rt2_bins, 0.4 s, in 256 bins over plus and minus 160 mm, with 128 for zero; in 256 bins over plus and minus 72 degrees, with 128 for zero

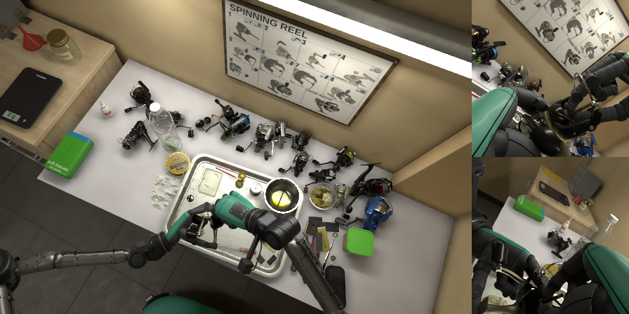R 522 9 217, -4 26 -96, 28 93 24, 0, tips 13 36 124, 16 57 124, 7 45 65, -10 42 58, -21 41 53. L 497 15 173, 20 -98 -5, -98 -20 -1, 81, tips 16 2 125, 23 -94 126, 5 -95 125, -10 -43 55, -22 -42 51. Base. Camera 399 -78 1039, 34 12 -93, 35 -94 0

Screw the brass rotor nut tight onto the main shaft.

0 128 129 125 128 128 129 255 130 133 127 128 127 128 128 127 132 128 127 131 128 127 131 128 128 128 128 128 128 78 128 128 128 128 128 128 128 128 128 128 128 128 128 128 128 128 128 128
